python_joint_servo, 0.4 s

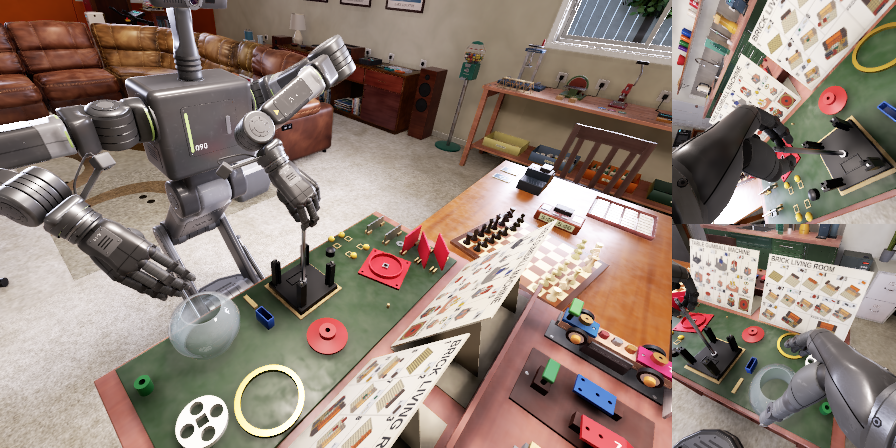R joints 83 89 -77 119 -78 46 -148, 412 -293 244, -5 54 -84, 100 8 0, 96, tips 15 -12 123, 21 106 124, 4 106 125, -13 107 122, -28 104 102. L joints 121 5 -112 98 79 -81 87, 470 -12 242, 0 28 -96, -100 0 0, 16, tips 15 -31 124, 24 -62 125, 6 -62 125, -10 -40 66, -21 -39 59. Torso joints 304. Base. Camera 918 -409 680, -53 61 -59, 72 69 7
right.servo_j([1.440, 1.549, -1.346, 2.073, -1.359, 0.812, -2.575])
right.gripper.move(0.096)
right.move_thumb(0.015, -0.012, 0.123)
right.move_index(0.021, 0.106, 0.124)
right.move_middle(0.004, 0.106, 0.125)
right.move_ring(-0.013, 0.107, 0.122)
right.move_little(-0.028, 0.104, 0.102)
left.servo_j([2.109, 0.080, -1.963, 1.715, 1.374, -1.421, 1.523])
left.gripper.move(0.016)
left.move_thumb(0.015, -0.031, 0.124)
left.move_index(0.024, -0.062, 0.125)
left.move_middle(0.006, -0.062, 0.125)
left.move_ring(-0.010, -0.040, 0.066)
left.move_little(-0.021, -0.039, 0.059)
torso.move(0.304)
base.move(0.000, 0.000, 0.000)

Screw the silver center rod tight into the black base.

right.servo_j([1.441, 1.548, -1.346, 2.074, -1.361, 0.812, -2.572])
left.servo_j([2.062, -0.098, -1.978, 1.554, 1.360, -1.650, 1.368])
left.move_middle(0.006, -0.063, 0.125)
left.move_little(-0.022, -0.040, 0.058)
